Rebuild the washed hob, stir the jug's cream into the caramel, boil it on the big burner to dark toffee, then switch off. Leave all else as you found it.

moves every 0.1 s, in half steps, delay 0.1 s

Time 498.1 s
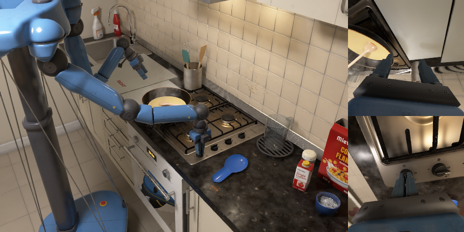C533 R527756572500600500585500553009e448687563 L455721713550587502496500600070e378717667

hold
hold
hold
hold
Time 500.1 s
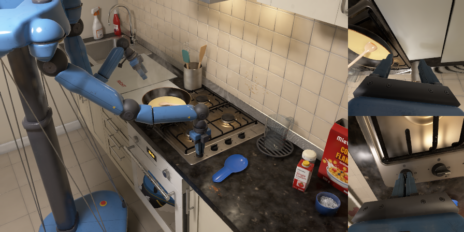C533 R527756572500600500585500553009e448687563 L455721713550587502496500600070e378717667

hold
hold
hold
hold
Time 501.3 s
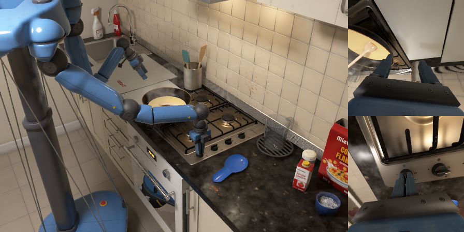C533 R527756572500600500585500553009e448687563 L455721713550587502496500600070e378717667

hold
hold
hold
hold
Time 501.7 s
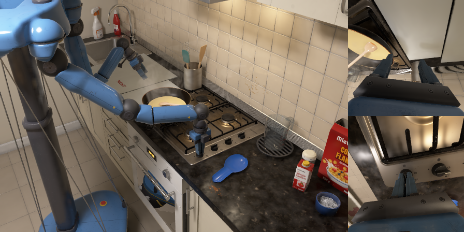C533 R527756572500600500585500553009e448687563 L455721713550587502496500600070e378717667

hold
hold
hold
hold
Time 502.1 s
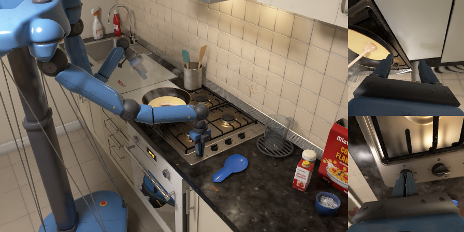C533 R527756572500600500585500553009e448687563 L455721713550587502496500600070e378717667

hold
hold
hold
hold
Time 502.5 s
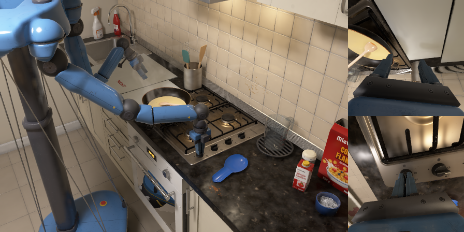C533 R527756572500600500585500553009e448687563 L455721713550587502496500600070e378717667

hold
hold
hold
hold
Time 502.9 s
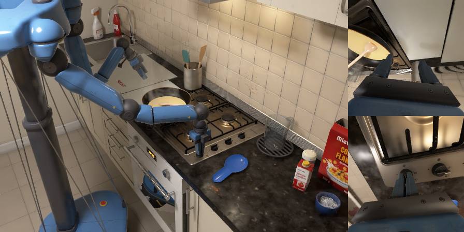C533 R527756572500600500585500553009e448687563 L455721713550587502496500600070e378717667

hold
hold
hold
hold
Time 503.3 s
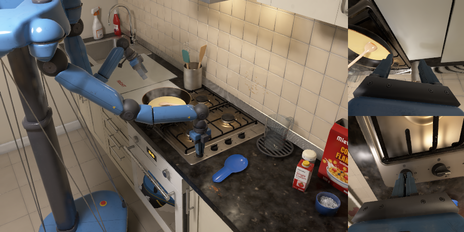C533 R527756572500600500585500553009e448687563 L455721713550587502496500600070e378717667

hold
hold
hold
hold
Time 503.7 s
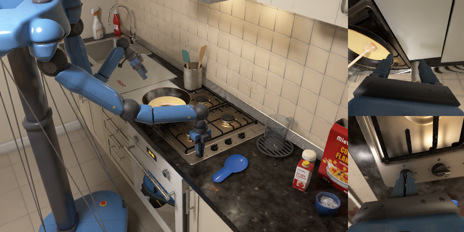C533 R527756572500600500585500553009e448687563 L455721713550587502496500600070e378717667

hold
hold
hold
hold
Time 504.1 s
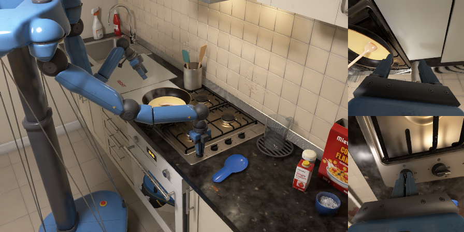C533 R527756572500600500585500553009e448687563 L455721713550587502496500600070e378717667

hold
hold
hold
hold
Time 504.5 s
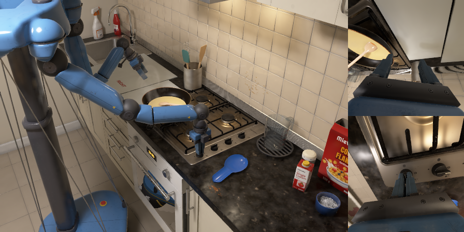C533 R527756572500600500585500553009e448687563 L455721713550587502496500600070e378717667

hold
hold
hold
hold
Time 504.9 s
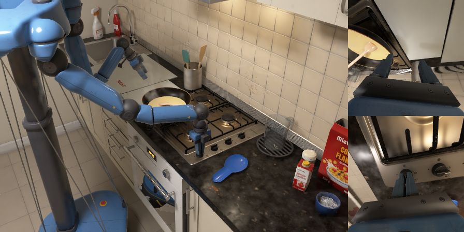C533 R527756572500600500585500553009e448687563 L455721713550587502496500600070e378717667

hold
hold
hold
hold
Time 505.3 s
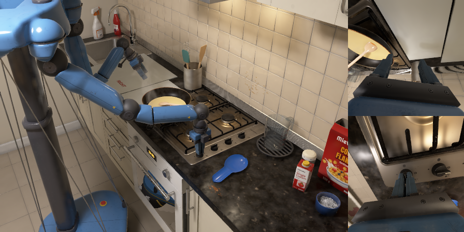C533 R527756572500600500585500553009e448687563 L455721713550587502496500600070e378717667

hold
hold
hold
hold
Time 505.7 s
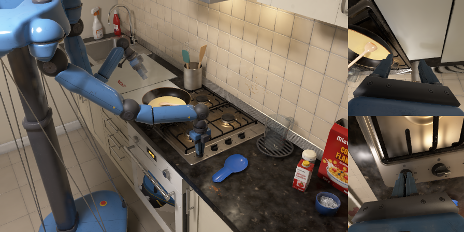C533 R527756572500600500585500553009e448687563 L455721713550587502496500600070e378717667

hold
hold
hold
hold
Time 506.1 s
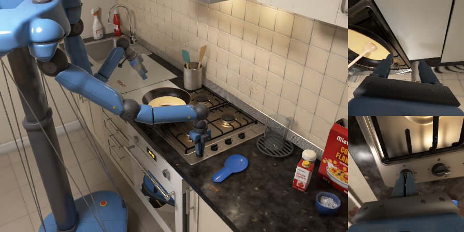C533 R527756572500600500585500553009e448687563 L455721713550587502496500600070e378717667

hold
hold
hold
hold
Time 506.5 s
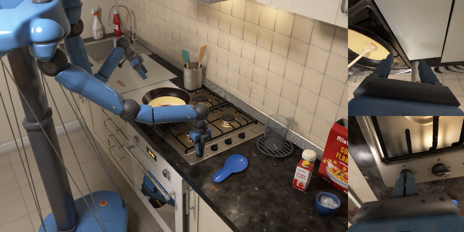C533 R527756572500600500585500553009e448687563 L455721713550587502496500600070e378717667

hold
hold
hold
hold
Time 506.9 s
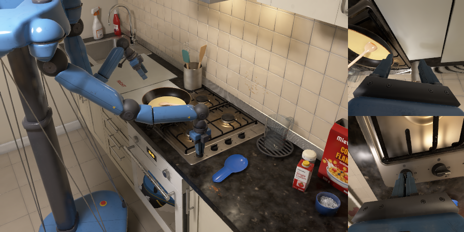C533 R527756572500600500585500553009e448687563 L455721713550587502496500600070e378717667

hold
hold
hold
hold
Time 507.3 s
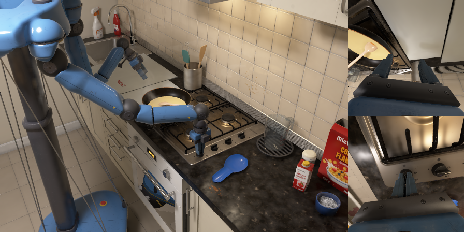C533 R527756572500600500585500553009e448687563 L455721713550587502496500600070e378717667

hold
hold
hold
hold
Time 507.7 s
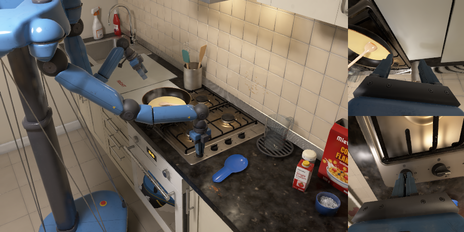C533 R527756572500600500585500553009e448687563 L455721713550587502496500600070e378717667

hold
hold
hold
hold
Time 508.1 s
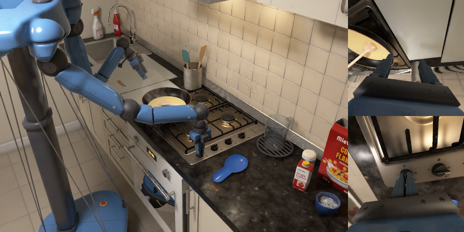C533 R527756572500600500585500553009e448687563 L455721713550587502496500600070e378717667

hold
hold
hold
hold
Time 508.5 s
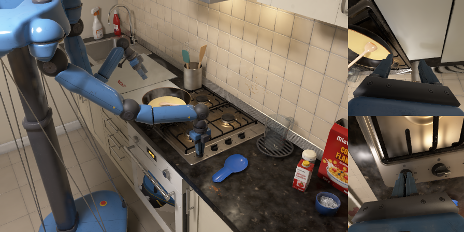C533 R527756572500600500585500553009e448687563 L455721713550587502496500600070e378717667

hold
hold
hold
hold
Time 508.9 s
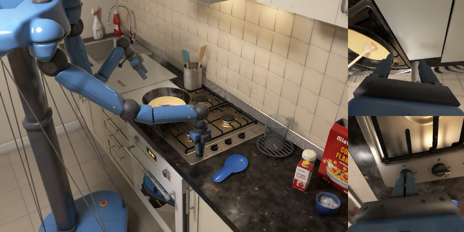C533 R527756572500600500585500553009e448687563 L455721713550587502496500600070e378717667

hold
hold
hold
hold
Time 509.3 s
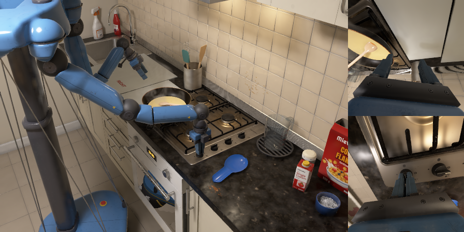C533 R527756572500600500585500553009e448687563 L455721713550587502496500600070e378717667

hold
hold
hold
hold
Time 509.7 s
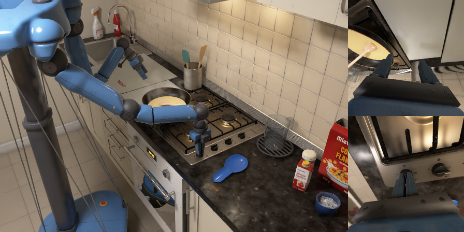C533 R527756572500600500585500553009e448687563 L455721713550587502496500600070e378717667

hold
hold
hold
hold
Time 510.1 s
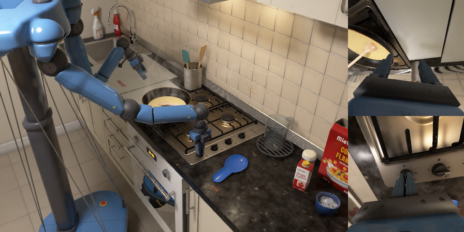C533 R527756572500600500585500553009e448687563 L455721713550587502496500600070e378717667

hold
hold
hold
hold
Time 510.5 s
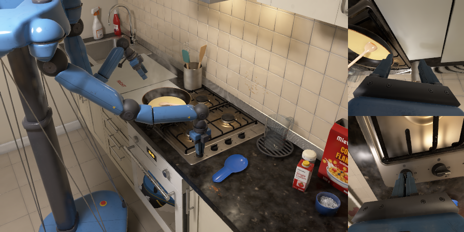C533 R527756572500600500585500553009e448687563 L455721713550587502496500600070e378717667

hold
hold
hold
hold
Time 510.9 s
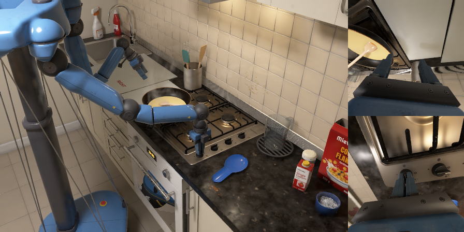C533 R527756572500600500585500553009e448687563 L455721713550587502496500600070e378717667

hold
hold
hold
hold
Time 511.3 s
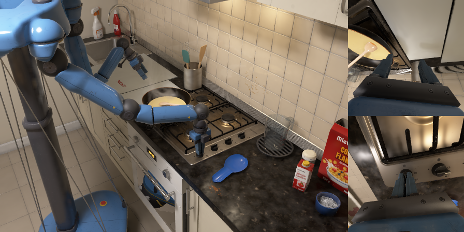C533 R527756572500600500585500553009e448687563 L455721713550587502496500600070e378717667

hold
hold
hold
hold
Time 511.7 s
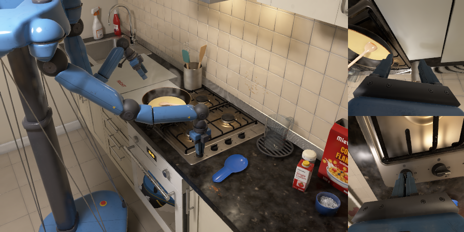C533 R527756572500600500585500553009e448687563 L455721713550587502496500600070e378717667

hold
hold
hold
hold
